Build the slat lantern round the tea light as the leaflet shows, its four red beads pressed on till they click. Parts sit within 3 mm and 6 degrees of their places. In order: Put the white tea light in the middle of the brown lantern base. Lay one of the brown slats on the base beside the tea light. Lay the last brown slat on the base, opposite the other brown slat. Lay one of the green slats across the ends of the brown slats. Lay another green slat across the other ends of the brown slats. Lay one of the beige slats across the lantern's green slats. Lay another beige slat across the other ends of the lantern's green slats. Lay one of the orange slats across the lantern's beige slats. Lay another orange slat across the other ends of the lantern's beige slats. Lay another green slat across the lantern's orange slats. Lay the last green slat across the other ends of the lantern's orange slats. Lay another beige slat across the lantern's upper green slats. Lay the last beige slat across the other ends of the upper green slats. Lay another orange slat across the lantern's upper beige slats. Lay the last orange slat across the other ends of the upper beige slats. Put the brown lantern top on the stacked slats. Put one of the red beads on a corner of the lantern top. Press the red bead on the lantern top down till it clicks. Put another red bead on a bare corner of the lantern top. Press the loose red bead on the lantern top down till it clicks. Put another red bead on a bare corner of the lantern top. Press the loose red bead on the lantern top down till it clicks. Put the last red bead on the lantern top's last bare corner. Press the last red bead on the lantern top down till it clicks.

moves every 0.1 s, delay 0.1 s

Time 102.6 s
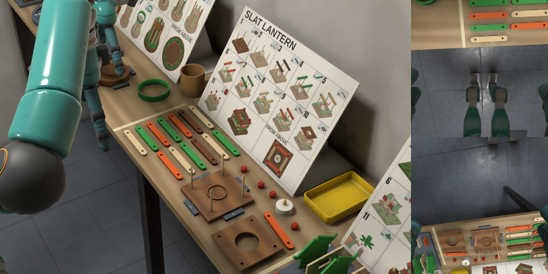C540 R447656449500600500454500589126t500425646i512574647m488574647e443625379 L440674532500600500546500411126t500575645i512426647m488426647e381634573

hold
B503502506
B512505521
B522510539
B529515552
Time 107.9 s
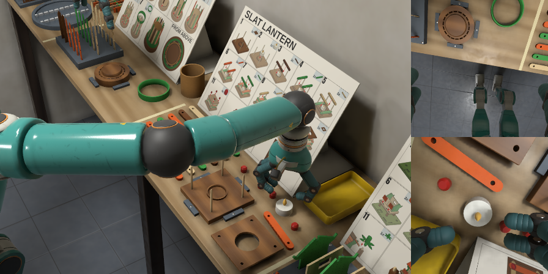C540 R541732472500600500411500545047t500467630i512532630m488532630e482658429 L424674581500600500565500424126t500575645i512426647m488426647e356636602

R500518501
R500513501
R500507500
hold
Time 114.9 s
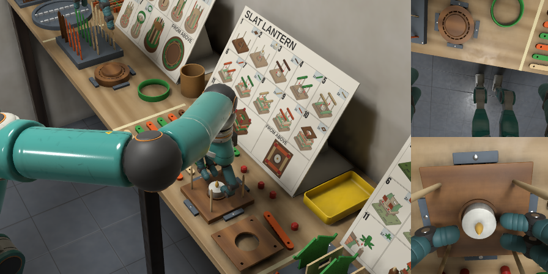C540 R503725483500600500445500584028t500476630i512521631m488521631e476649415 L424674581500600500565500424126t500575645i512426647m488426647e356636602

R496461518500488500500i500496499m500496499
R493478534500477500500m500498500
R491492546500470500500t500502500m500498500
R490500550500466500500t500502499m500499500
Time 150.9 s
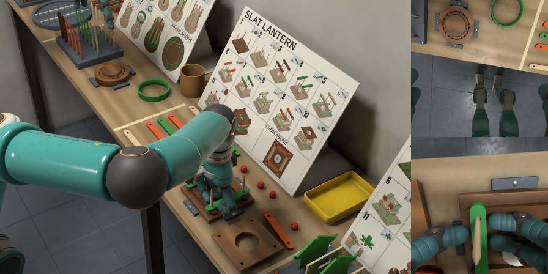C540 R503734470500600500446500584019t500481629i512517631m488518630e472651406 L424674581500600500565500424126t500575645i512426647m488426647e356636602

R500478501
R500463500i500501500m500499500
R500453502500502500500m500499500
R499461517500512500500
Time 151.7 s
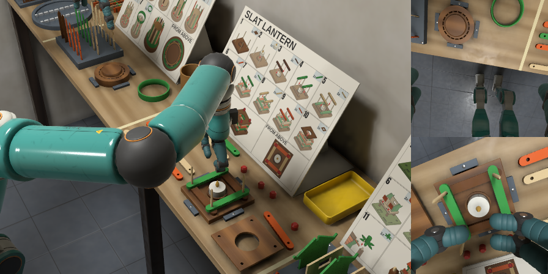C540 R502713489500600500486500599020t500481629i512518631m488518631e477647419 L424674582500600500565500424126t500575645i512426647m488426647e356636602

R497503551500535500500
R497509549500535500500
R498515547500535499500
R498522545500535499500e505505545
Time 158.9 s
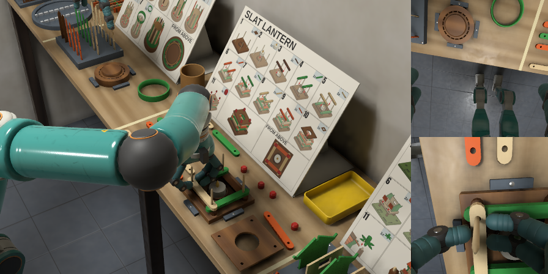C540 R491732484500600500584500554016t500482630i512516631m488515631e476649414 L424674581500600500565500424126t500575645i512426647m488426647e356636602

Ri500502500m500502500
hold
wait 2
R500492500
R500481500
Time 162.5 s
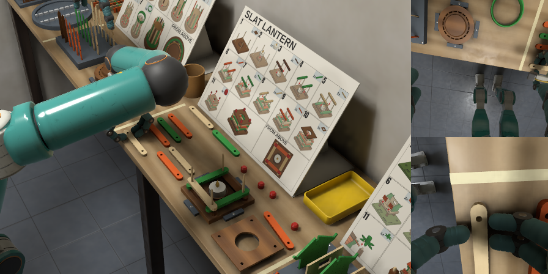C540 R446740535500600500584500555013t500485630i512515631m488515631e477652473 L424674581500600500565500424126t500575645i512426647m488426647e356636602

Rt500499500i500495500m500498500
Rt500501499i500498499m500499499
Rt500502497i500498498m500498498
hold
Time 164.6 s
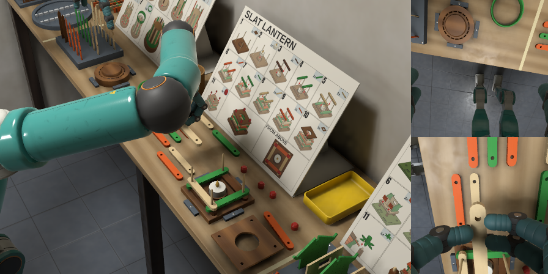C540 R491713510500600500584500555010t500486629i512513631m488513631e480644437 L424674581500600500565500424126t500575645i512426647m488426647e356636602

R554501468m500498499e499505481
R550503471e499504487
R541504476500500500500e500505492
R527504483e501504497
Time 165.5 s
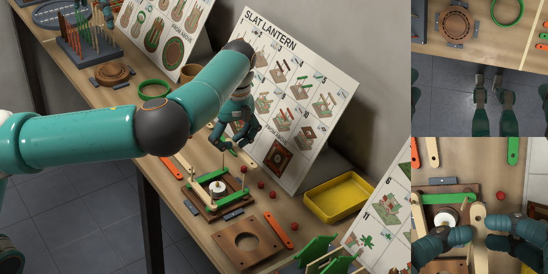C540 R513715498500600500584500555010t500486629i512513631m488513631e480646430 L424674581500600500565500424126t500575645i512426647m488426647e356636602

R486507490500501500500
R489509492
R496509498
R500509500
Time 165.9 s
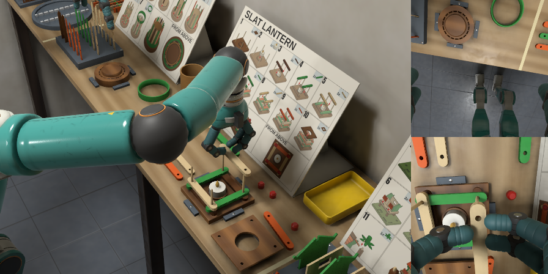C540 R509717495500600500584500554010t500486629i512513631m488513631e479647426 L424674581500600500565500424126t500575645i512426647m488426647e356636602

R500511500
R500520500
R500528500
R500527500
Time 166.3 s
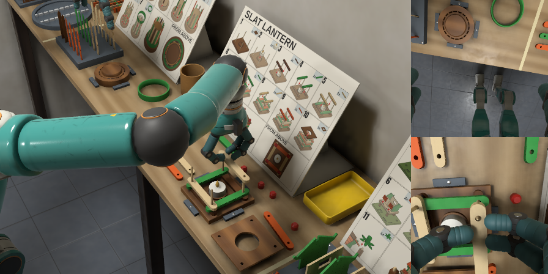C540 R509726495500600500584500554010t500486629i512513631m488513631e480650427 L424674581500600500565500424126t500575645i512426647m488426647e356636602

R500520501
R500511501
hold
hold
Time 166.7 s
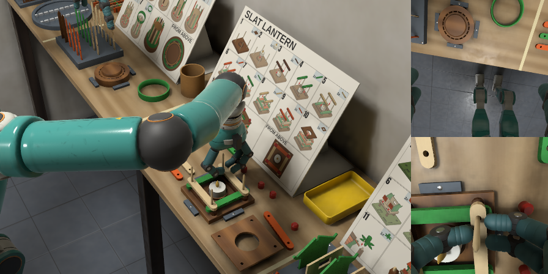C540 R509732495500600500584500554010t500485629i512513631m488513630e481652428 L424674581500600500565500424126t500575645i512426647m488426647e356636602

Rt500502499i500499499
Rt500501500i500499500m500499500
Rt500499500i500501500m500501500
Rt500498500i500502500m500503500
Rt500496500i500504500m500504500
Ri500504500m500504500
hold
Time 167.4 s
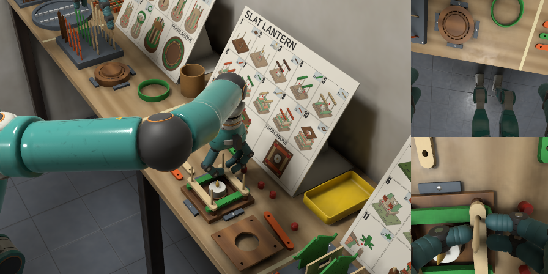C540 R509732495500600500584500554015t500483630i512515631m488515631e481652428 L424674581500600500565500424126t500575645i512426647m488426647e356636602

hold
hold
hold
R500492499
R500481499
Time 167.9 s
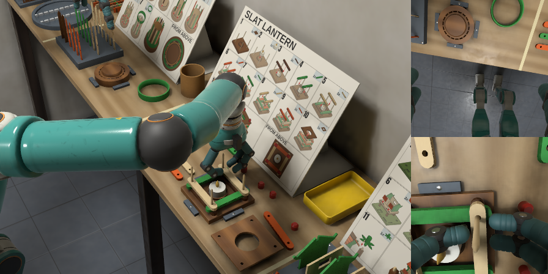C540 R509731495500600500584500554018t500482630i512517631m488517631e481652428 L424674581500600500565500424126t500575645i512426647m488426647e356636602

R500467500e496487497
R497459501e495483498
R484467508
R469484516
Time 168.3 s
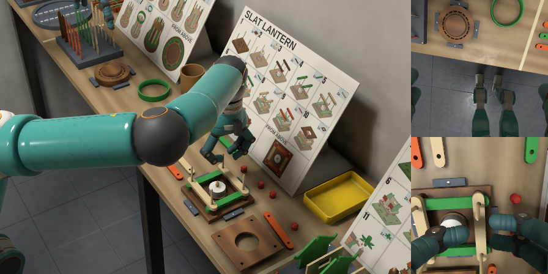C540 R508717495500600501584500554019t500482630i512517631m488517631e479646426 L424674581500600500565500424126t500575645i512426647m488426647e356636602

R461502521499500500500
R459515523
R458523523
R459526523e505504521
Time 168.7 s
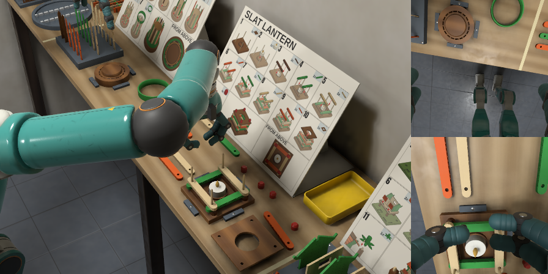C540 R488721505500600500584500554019t500482630i512517631m488517631e480646432 L424674581500600500565500424126t500575645i512426647m488426647e356636602

R461526522e504502525
R464524519500499500500
R474517514
R484510509
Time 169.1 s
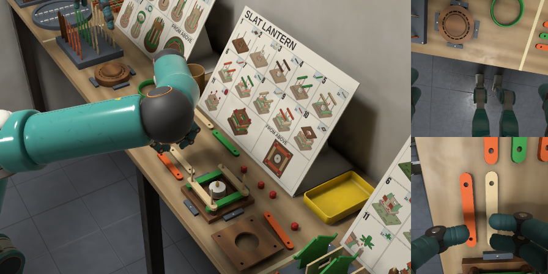C540 R473730513500600499584500555019t500482630i512517631m488517631e481648443 L424674582500600500565500424126t500575645i512426647m488426647e356636602

R493505504
hold
hold
R500500500
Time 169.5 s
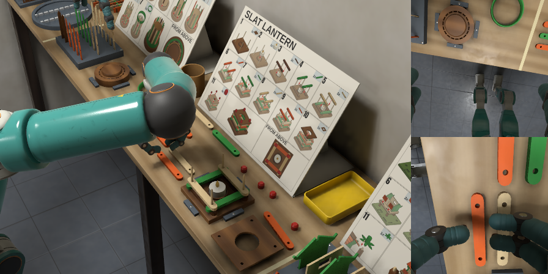C540 R471732514500600500584500555019t500482630i512517631m488517631e482648444 L424674581500600500565500424126t500575645i512426647m488426647e356636602

R499501500
R499510500
R498518501
R499519501
R499515500
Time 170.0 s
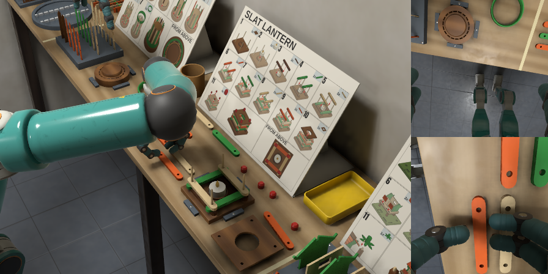C540 R470738514500600499584501555019t500482630i512517631m488517631e482651446 L424674581500600500565500424126t500575645i512426647m488426647e356636602

R500508500
hold
hold
R500501500500500500500m500501501
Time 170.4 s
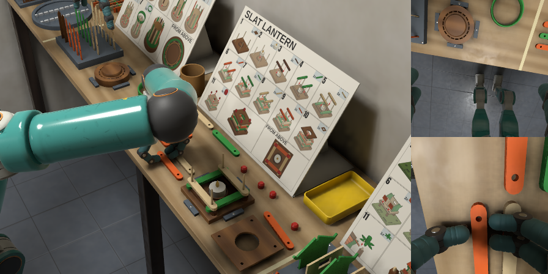C540 R470740515500600500584500555018t500481630i512517630m488517630e482652446 L424674581500600500565500424126t500575645i512426647m488426647e356636602

Rt500506500i500496501m500497501
Rm500496501
Ri500495500m500496501
Rt500504500i500495500m500495500
Rt500499499i500499499m500500499
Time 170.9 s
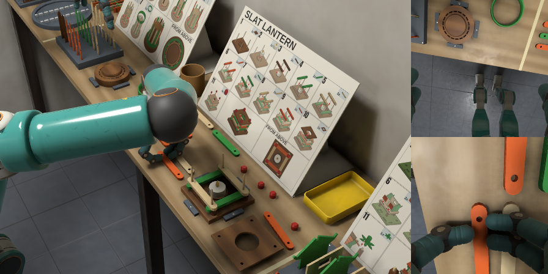C540 R470739515500600500584500555010t500486630i512513631m488513631e482652446 L424674581500600500565500424126t500575645i512426647m488426647e356636602

R500502499t500501498i500498499m500498499
Rt500502497i500497498
hold
Rt500503499
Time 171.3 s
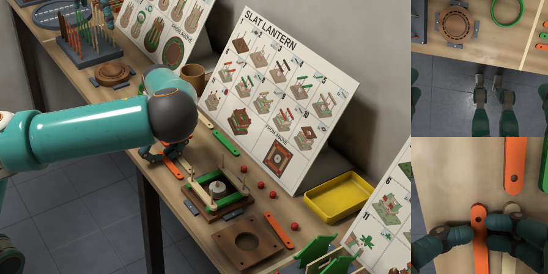C540 R470740515500600500584500555010t500486629i512513630m488513630e482652446 L424674581500600500565500424126t500575645i512426647m488426647e356636602

hold
hold
R500498499
R500493499
R500480499500497500500m500497499
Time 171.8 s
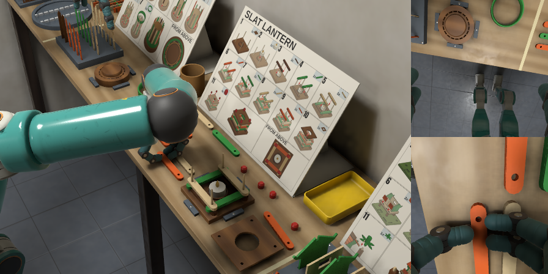C540 R470738514500600500584500555010t500486629i512513631m488513630e482652446 L424674581500600500565500424126t500575645i512426647m488426647e356636602

R501470498500493500500i500497499
R505466494500481500500e495483487
R508467490500469500500m500498499
R509470488500464500500
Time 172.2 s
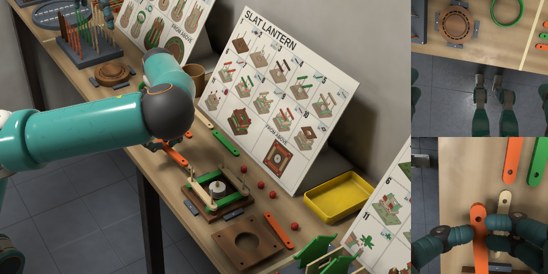C540 R473723511500600501560499580010t500486629i512513631m488513630e481646440 L424674581500600500565500424126t500575645i512426647m488426647e356636602

R510474487499463501500
R512479485499463500500
R514484483500463500500
R516491480500463500500i500498499e495498479
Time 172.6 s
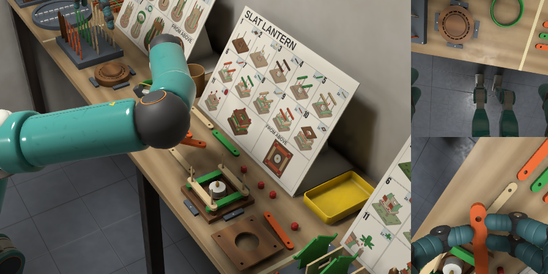C540 R478714505500600501508499600010t500486629i512513631m488513630e479645431 L424674581500600499565500424126t500575645i512426647m488426647e356636602

R519496478499463500500
R520500476499463500500
R519503476499464500500
R515502481500472500500
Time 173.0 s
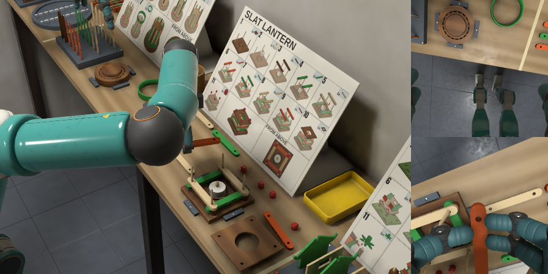C540 R487715495500600500457500590010t500486629i512513631m488513630e477646421 L424674581500600500565500424126t500575645i512426647m488426647e356636602

R511501487500481500500
R506501493500490500500
hold
hold
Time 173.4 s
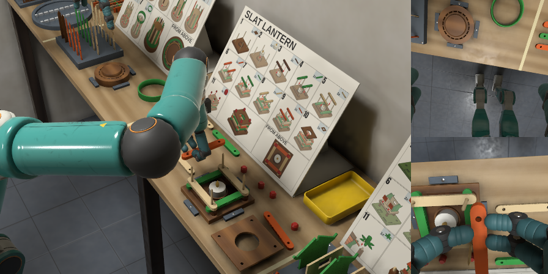C540 R489715492500600500445500584010t500486629i512513631m488513630e477647418 L424674581500600500565500424126t500575645i512426647m488426647e356636602

hold
R504502493
R508505486
R506508489
R502509496
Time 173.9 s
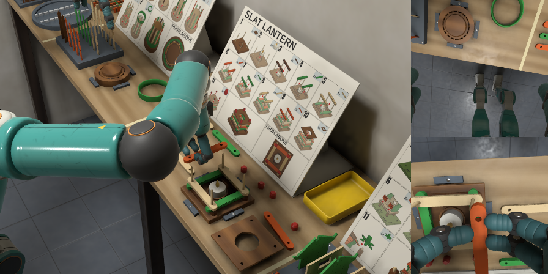C540 R491716488500600500446500584010t500486629i512513631m488513630e476648415 L424674581500600500565500424126t500575645i512426647m488426647e356636602

R500509500
R500510501
R500518501
R500525500
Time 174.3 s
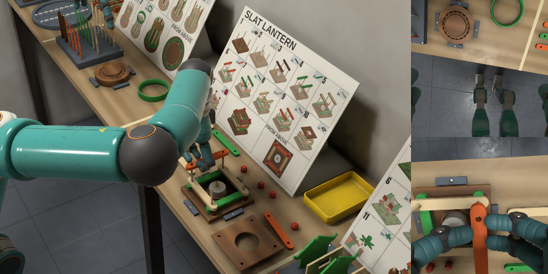C540 R491721488500600500446500584010t500486629i512513631m488513630e476649416 L424674581500600500565500424126t500575645i512426647m488426647e356636602

R500523500e502502504
R500516500
R500507500
hold
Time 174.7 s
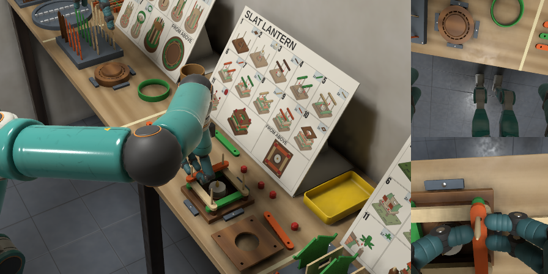C540 R491729488500600500446500584010t500486629i512513631m488513630e477650417 L424674581500600500565500424126t500575645i512426647m488426647e356636602

hold
R500500500t500502499
Rt500501500i500499500m500499500
Rt500499500i500501500m500501500
Rt500498500i500503500m500503500
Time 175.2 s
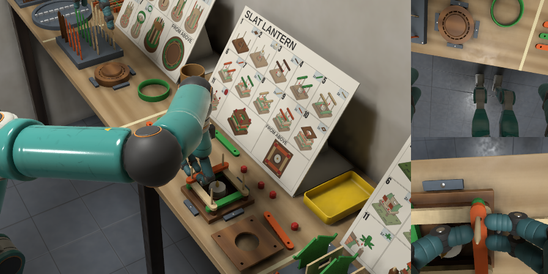C540 R491730488500600500446500584010t500486630i512513631m488513631e477650417 L424674581500600500565500424126t500575645i512426647m488426647e356636602

Rt500496500i500504500m500504500
Ri500504500m500504500
hold
hold
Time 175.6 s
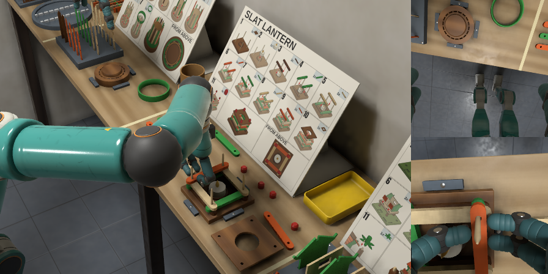C540 R491730488500600500446500584018t500482630i512517631m488517631e477650417 L424674581500600500565500424126t500575645i512426647m488426647e356636602

hold
hold
R500493500
R500484500
R500471500
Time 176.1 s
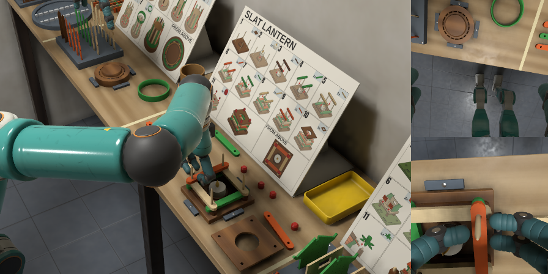C540 R491726488500600500446500584019t500482630i512517631m488517631e477649416 L424674581500600500565500424126t500575645i512426647m488426647e356636602

R499464503500502500500
R495474519500514500500
R491490538500526500500
R489503551499534500500
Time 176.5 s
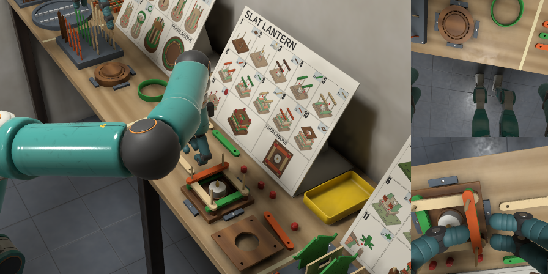C540 R489716499500600500470500595019t500482630i512517631m488517631e478647422 L424674581500600500565500424126t500575645i512426647m488426647e356636602

R488512555500537500500e512500553
R487516556500539500500e508500556
R487516556500539500500e504502557
R487516556501539500500e500505557
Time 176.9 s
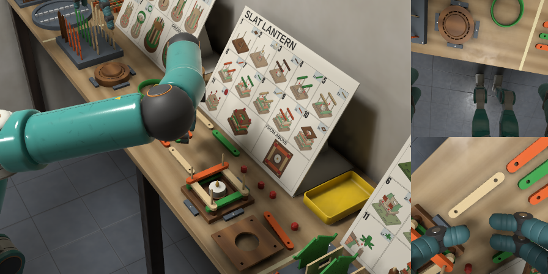C540 R483722521500600499520501598019t500482630i512517631m488517631e481647447 L424674581500600500565500424126t500575645i512426647m488426647e356636602

R487516556501539499500
R488516555501538499500
R488515552501536499500
R490512541501529500500
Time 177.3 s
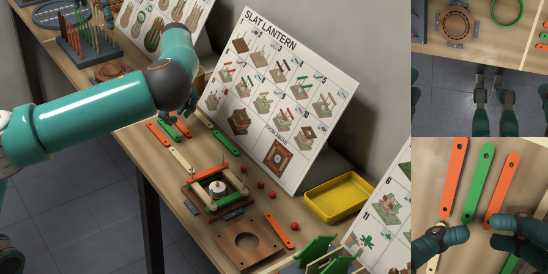C540 R476730547500600499573500568019t500482630i512517631m488517631e478652472 L424674581500600500565500424126t500575645i512426647m488426647e356636602

R493509529501521500500
R496505517501513500500e493500518
R498502509500507499500e495498510
R500500504
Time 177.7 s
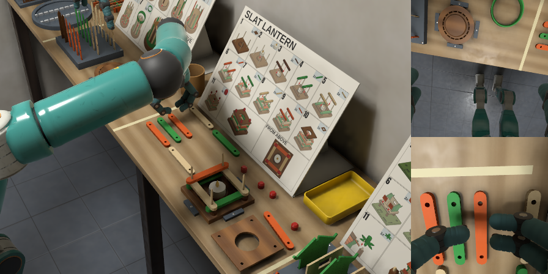C540 R474731553500600500584500554019t500482630i512517631m488517631e474653481 L424674581500600500565500424126t500575645i512426647m488426647e356636602

hold
hold
hold
R499511500
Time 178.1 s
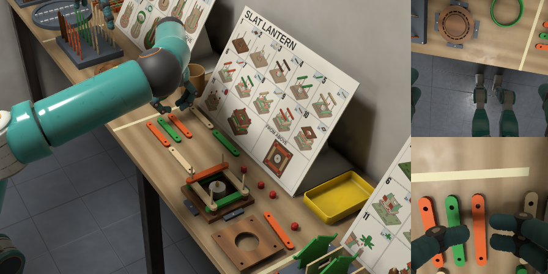C540 R474732553500600500584500554019t500482630i512517631m488517631e474653481 L424674581500600500565500424126t500575645i512426647m488426647e356636602

R499521500
R499522500
R500515500
R500508500
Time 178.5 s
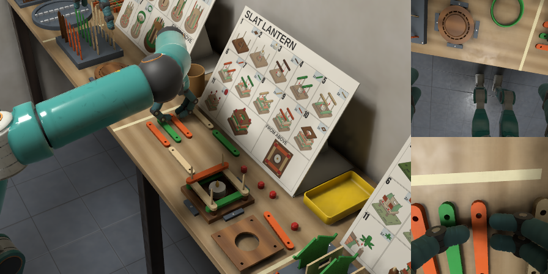C540 R474740553500600500584500554018t500482629i512517631m488517631e474658482 L424674581500600500565500424126t500575645i512426647m488426647e356636602

hold
R500502500
Rt500499501
hold
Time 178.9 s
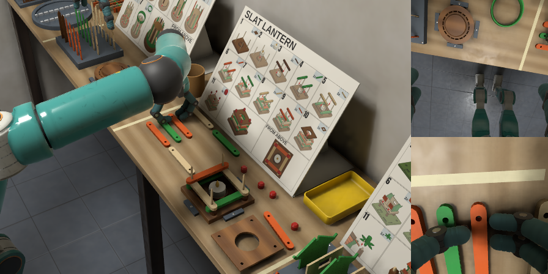C540 R474740553500600500584500554018t500482629i512517631m488517631e474658482 L424674581500600500565500424126t500575645i512426647m488426647e356636602

R500502500500499500500t500503501i500496500m500497500
Rt500504501i500495500m500495500
Ri500495500
Rt500503501i500495500m500495500
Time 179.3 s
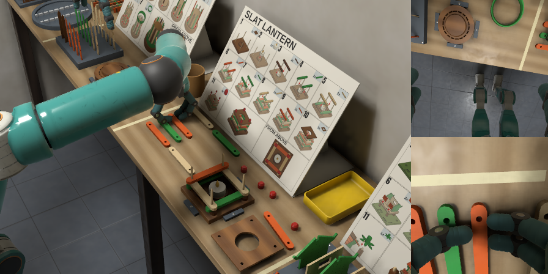C540 R474740554500600500583500555011t500486629i512514631m488514631e474658482 L424674581500600500565500424126t500575645i512426647m488426647e356636602

Rt500498501i500499500m500499500
Rt500500499i500498499m500499499
Rt500502498i500498498m500498499
Rt500503498i500497498
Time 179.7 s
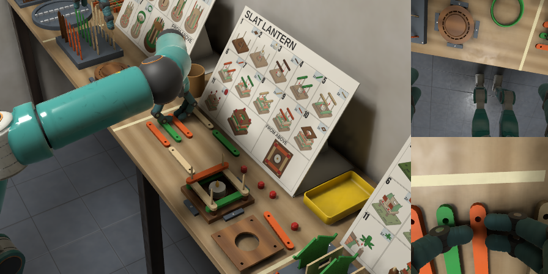C540 R474740554500600500583500555010t500485629i512513631m488513630e474658482 L424674581500600500565500424126t500575645i512426647m488426647e356636602

Rt500503499
Ri500497499m500498499
Rt500504499m500497499
Ri500496499
R500498499t500504498
R500494499
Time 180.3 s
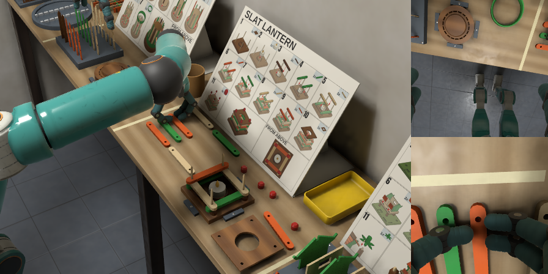C540 R474740553500600500583500555010t500485629i512513631m488513630e474658482 L424674581500600500565500424126t500575645i512426647m488426647e356636602

R501482497501499500500t500503498i500497498
R502471491500495500500m500498499e503481488
R508470474500485500500e507478472
R513475456500474500500
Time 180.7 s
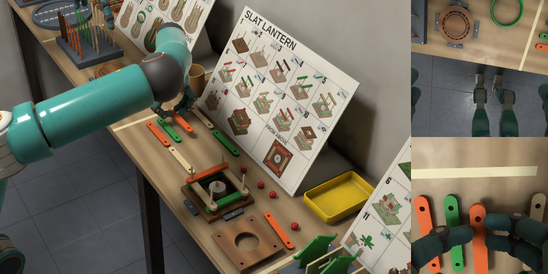C540 R476729548501600500577499564010t500485629i512513631m488513631e476651475 L424674582500600499565499424126t500575645i512426647m488426647e356636602

R517479445499469501500i500498499
R517478444499467501500t500502499
R516479444500467500500
R516480444499468500500e500491444
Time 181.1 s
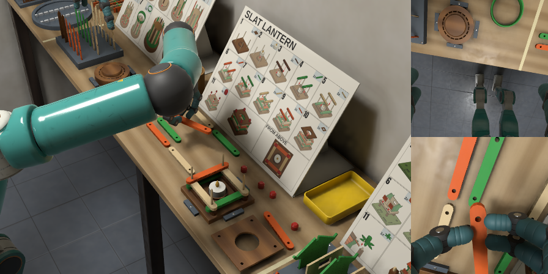C540 R484720524501600501538499592010t500485629i512513631m488513631e481647450 L424674581500600499565500424126t500575645i512426647m488426647e356636602

R517482443499467501500e496493447
R518485443499467501500e493498446
R518493442499467500500e490502447
R518499442499467500500e486502448
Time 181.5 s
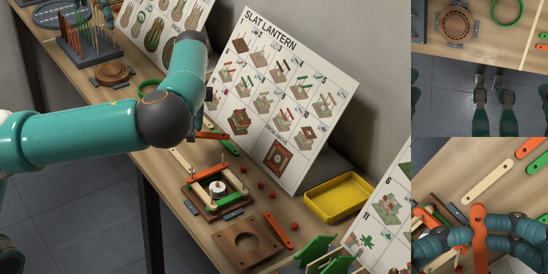C540 R492714499500600501490500599010t500485629i512513631m488513631e478646425 L424674581500600499565500424126t500575645i512426647m488426647e356636602

R517502444500468500500
R516502447500470500500
R511502461499478500500
R507501476499486500500
